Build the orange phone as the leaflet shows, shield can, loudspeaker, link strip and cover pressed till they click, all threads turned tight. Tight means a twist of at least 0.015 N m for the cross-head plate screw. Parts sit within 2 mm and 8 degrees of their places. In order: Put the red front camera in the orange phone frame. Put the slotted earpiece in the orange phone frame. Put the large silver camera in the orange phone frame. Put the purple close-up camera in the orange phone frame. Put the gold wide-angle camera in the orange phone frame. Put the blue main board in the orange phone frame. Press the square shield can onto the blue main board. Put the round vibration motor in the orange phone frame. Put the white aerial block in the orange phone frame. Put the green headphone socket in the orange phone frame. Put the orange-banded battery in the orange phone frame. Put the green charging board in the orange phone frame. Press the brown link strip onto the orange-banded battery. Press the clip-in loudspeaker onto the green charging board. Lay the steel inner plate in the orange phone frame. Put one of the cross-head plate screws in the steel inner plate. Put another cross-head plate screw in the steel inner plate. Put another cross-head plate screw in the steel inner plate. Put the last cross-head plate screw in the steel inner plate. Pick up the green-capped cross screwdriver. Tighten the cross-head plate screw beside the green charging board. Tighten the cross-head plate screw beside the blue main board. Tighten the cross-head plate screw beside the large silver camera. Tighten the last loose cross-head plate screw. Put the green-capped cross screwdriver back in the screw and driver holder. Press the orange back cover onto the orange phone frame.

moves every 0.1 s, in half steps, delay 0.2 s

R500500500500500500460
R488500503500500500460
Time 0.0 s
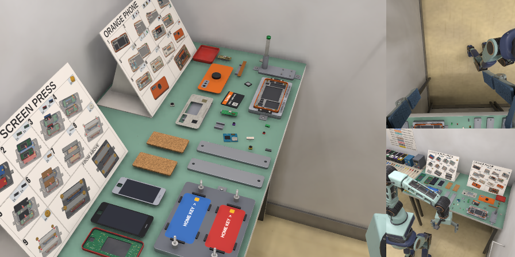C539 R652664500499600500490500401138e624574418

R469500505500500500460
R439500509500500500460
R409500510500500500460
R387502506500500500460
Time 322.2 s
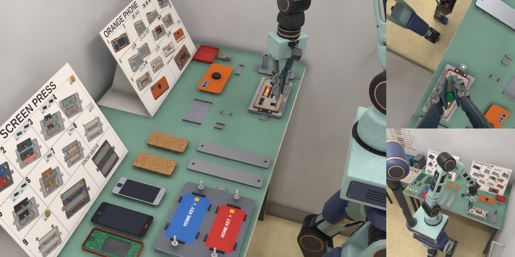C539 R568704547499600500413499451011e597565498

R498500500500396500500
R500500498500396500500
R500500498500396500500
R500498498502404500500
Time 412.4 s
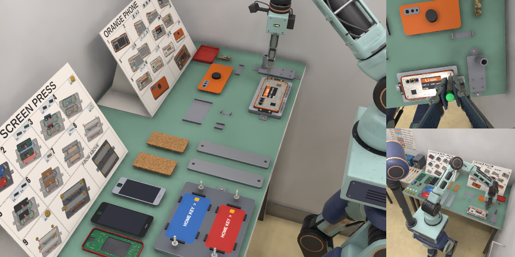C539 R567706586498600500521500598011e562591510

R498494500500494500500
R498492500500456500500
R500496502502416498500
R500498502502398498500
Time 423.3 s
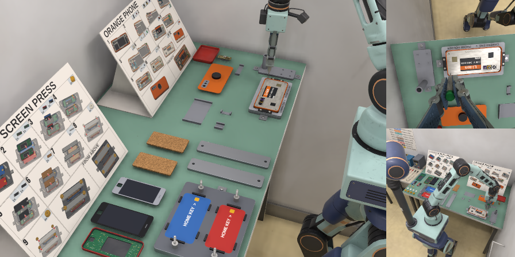C539 R566704587498600499484499401011e588580521

hold
hold
hold
R498500500498500500500
hold
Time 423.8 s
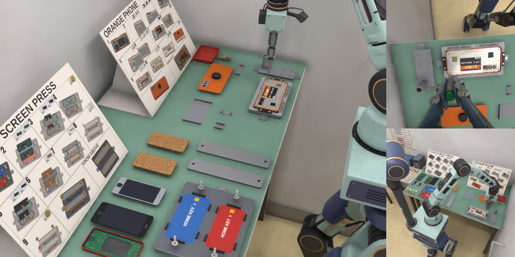C539 R566704587499600498484498401011e588580521

R500500500
hold
hold
hold
hold
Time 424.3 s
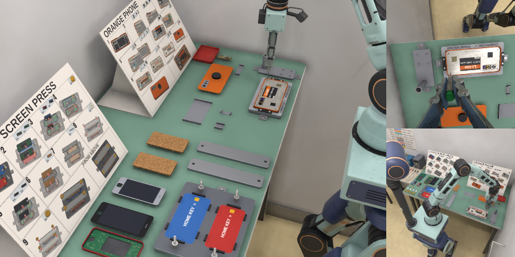C539 R566704587499600497484497401011e588581521

hold
R500502498
R500506498
R500510500
R500510500500506500500
R500506500500538500500
R500506500500570498500e473506490
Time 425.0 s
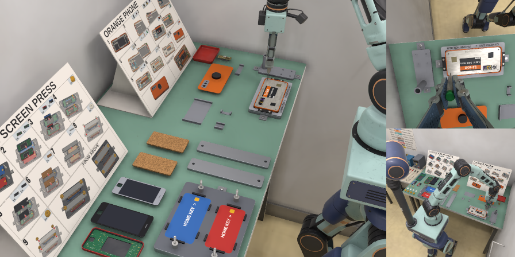C539 R566705587499600497484497401011e587581522

R500506500500586496500
R500506500500590496500
R502506500500590498500
R502506498500590498500
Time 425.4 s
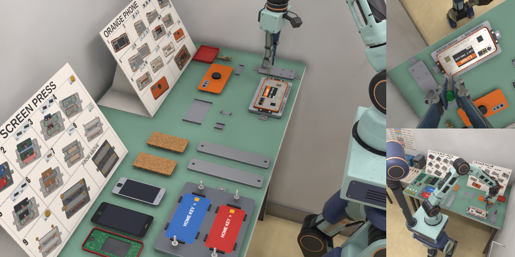C539 R566705587499600497437498422011e583582520

R502506498500590496500
R500506498500582496500
R502506498500554498500
hold
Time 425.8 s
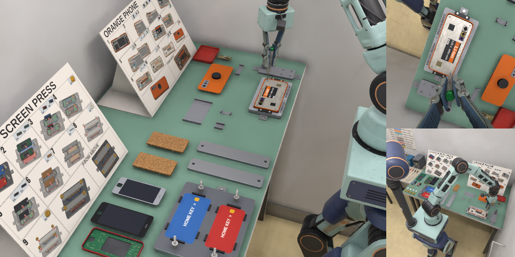C539 R566705587499600498402499478011e578583518

hold
hold
R500500498
R502496498
R500494500
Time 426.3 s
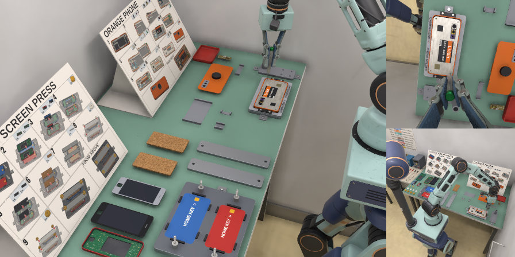C539 R566705587499600498400499494011e576584517

hold
hold
hold
R502500500
hold
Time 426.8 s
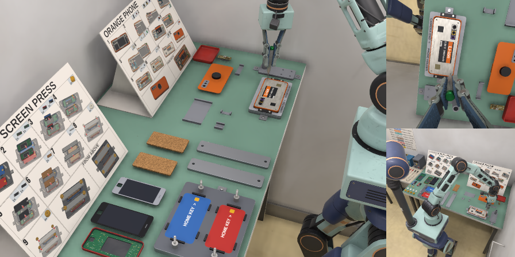C539 R566705587500600498400499494011e576584517

hold
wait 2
R500500500502500500500
hold
hold
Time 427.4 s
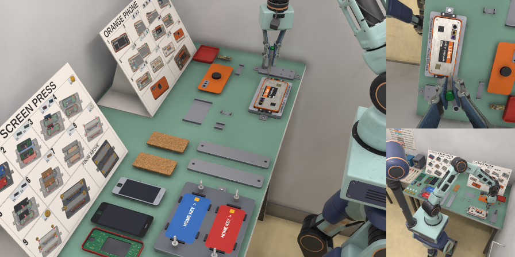C539 R567705587500600498400499494011e576584517

hold
R500502500
R500504500
R500506500
R502508500500508500500
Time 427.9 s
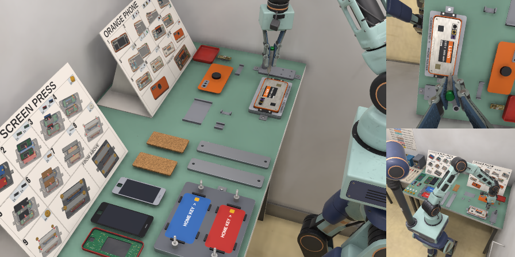C539 R567705587499600499400499493011e576583516

R502506498500546500500
R500506498500586498500
R500506498500602498500
R500506500500608498500e459524484
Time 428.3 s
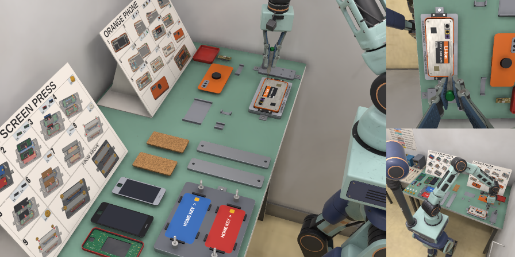C539 R567705587499600499401499517011e575584516

R500506500500608498500
R498504500500602498500
R498504500500564498500
R500504500500524500500
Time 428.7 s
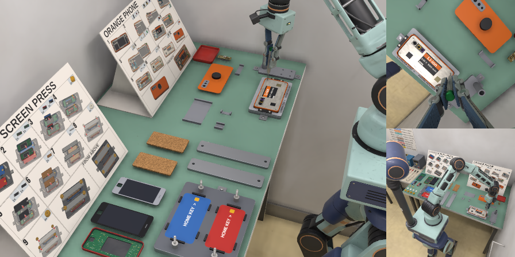C539 R567706587499600499443501582011e568588513

hold
hold
hold
R498500500
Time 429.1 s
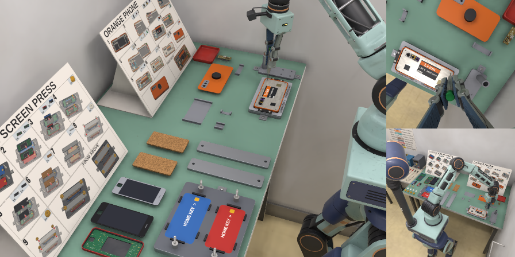C539 R567706587499600499460501592011e565589512

R498496500
hold
R500494500
hold
R500498500500500500500
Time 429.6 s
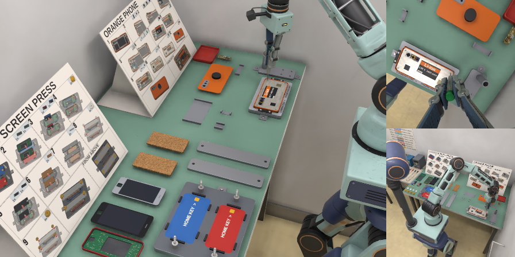C539 R567706587500600499460501592011e565589512

hold
R500500498502500500500
R502500496504500500500
hold
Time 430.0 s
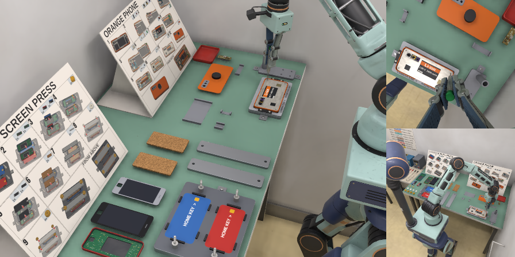C539 R567705587499600499460501592011e565589512

hold
hold
R502500500500500502500
R502498500500500504500
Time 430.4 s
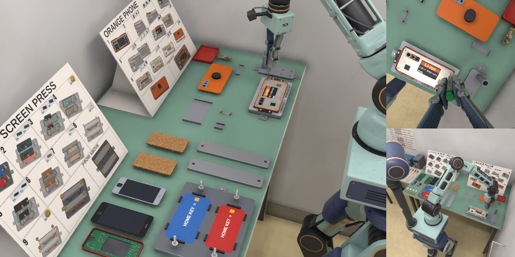C539 R567705586499600501460499592011e566588511

hold
hold
hold
R500500500498500500500
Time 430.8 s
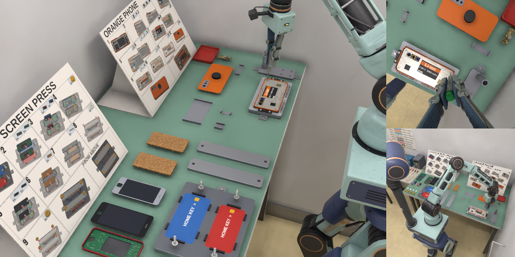C539 R567705586497600500460499592011e567588511

R502500502
R500500502498500500500
R500500500
R500500500
hold
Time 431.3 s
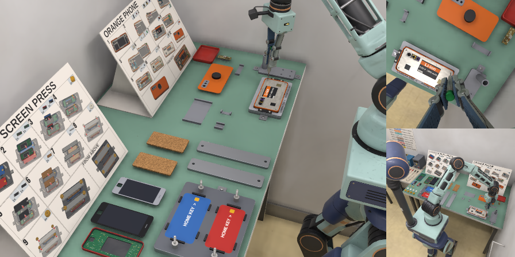C539 R567705586497600499460500592011e567588512

hold
R500502500
R500506500
R500508500
R500506500500508500500
R500506498498546500500
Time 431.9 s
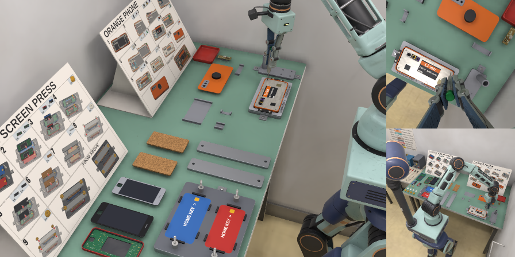C539 R567706586498600499460500592011e566588512

R500506500498586500500
R500506500498604498500
R500506500498610498500
R500506500498608498500e461532486
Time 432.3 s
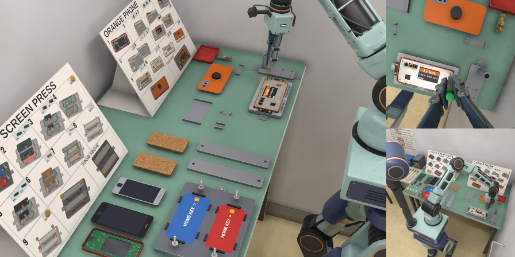C539 R567706587497600499491501600011e564590512

R500506500498600498500
R500506500500564498500
R500506500500524498500
hold
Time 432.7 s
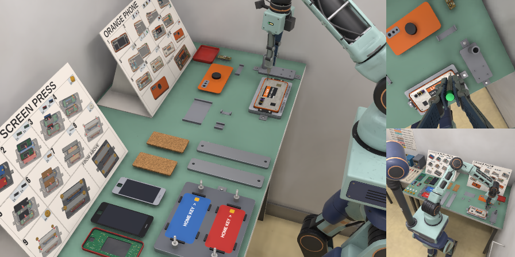C539 R567706586497600499565503576011e557596510

R500506500500502500500
hold
R500502500
R500498500
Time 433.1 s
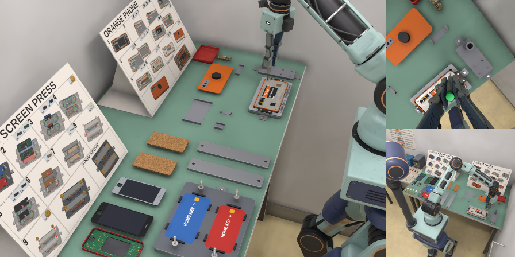C539 R567706586497600499572503569011e556597509

R500496500
hold
hold
R500500500500508500500
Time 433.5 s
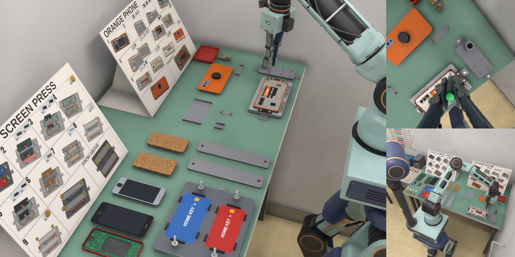C539 R567706586497600499572503569011e556597509

R500504500500520500500
R500504500500550500500
R500504500498572500500
R500504500498554498500
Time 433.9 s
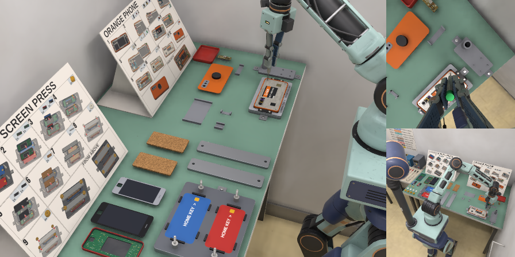C539 R567706586497600499580503560011e556597509

hold
hold
hold
R502504500500486500500
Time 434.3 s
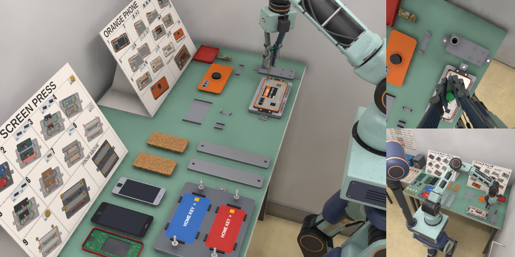C539 R567706586498600499594503534011e553600508

R502502500500472500500
R502500500500480500500
R500496500
R500492500
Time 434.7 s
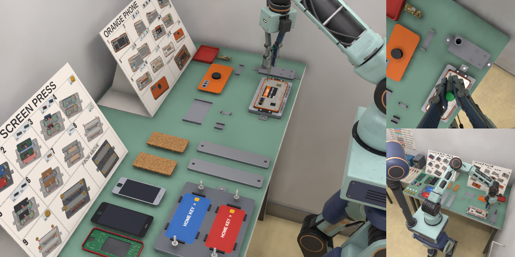C539 R567706586497600499589503545011e554599509

R500486500502496500500
R500478502502480500500
R502472502500462500500e510484497
R499470508500438500500e518482504
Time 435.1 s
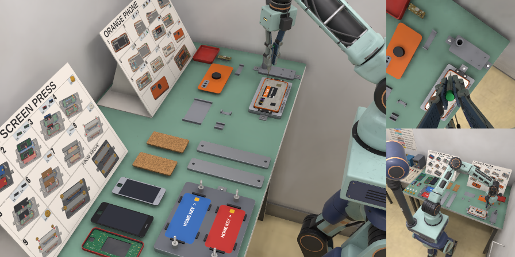C539 R567704586497600499587503549011e555597508

R501470514500420500500e527476508
R500474518502410500500e531476513
R500478520502404500500e531478517
R500482522502402500500e530482519
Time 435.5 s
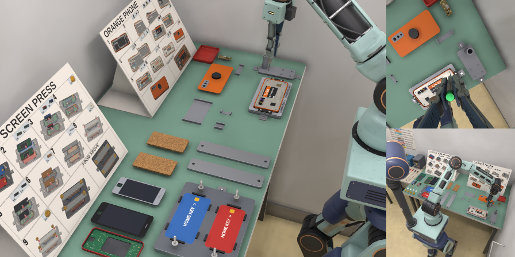C539 R568697589498600499552502585011e559593508

R500484524502400500500
R500486526502398500500
R500490524502402500500
R500492526502400500500
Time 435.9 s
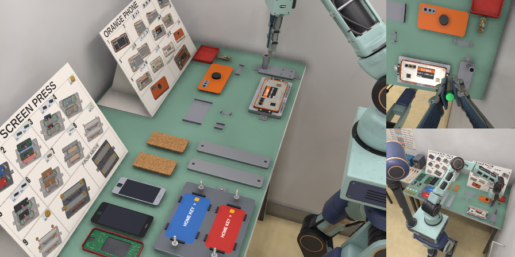C539 R567694593498600499489501599011e566589512

R500492526502398500500
R500494524500400500500
R500496524500400500500
R500498526502400500500e520504524
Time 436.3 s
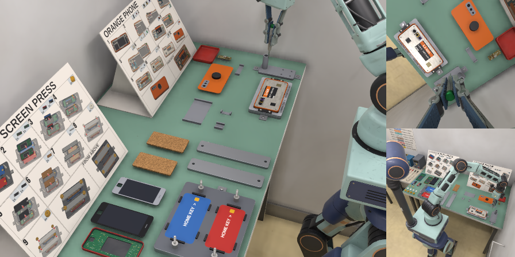C539 R567692599498600500424499564011e573587518

R500498526502400500500
R498500524502398500500
R500502522500400500500
R500504522500400500500
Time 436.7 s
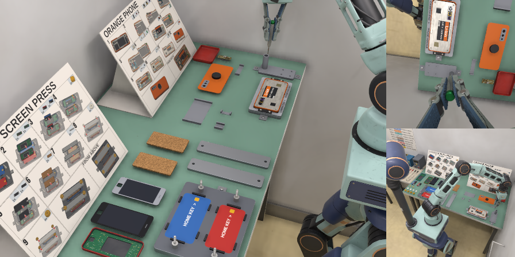C539 R567691605499600500401499484011e578588523

R498506520502402500500
R499510514502406500500
R499516510500418500500
R501532506500450500500
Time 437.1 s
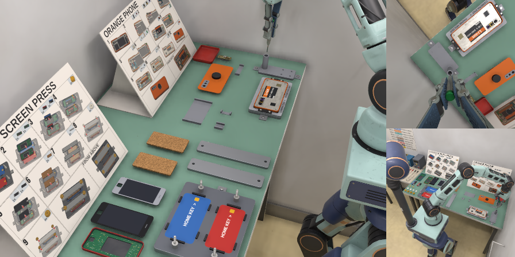C539 R567692609499600500438499421011e583589528

R502542502
R500542500502498500500
R500538500
R500530500500500500500
